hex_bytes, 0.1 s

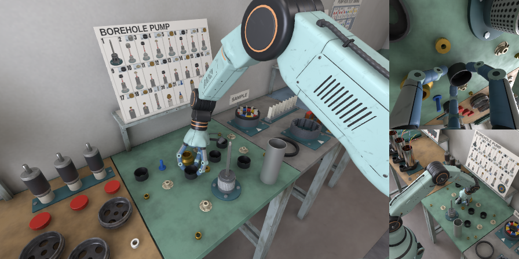R -19 502 510, -16 93 -34, -39 -37 -84, 46, tips 0 -23 147, 31 17 147, -31 16 147. Base. Camera 1336, -2 55 84, 100 3 0

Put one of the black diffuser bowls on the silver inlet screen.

81885772D800800800C77800800800800800800800800800800800800
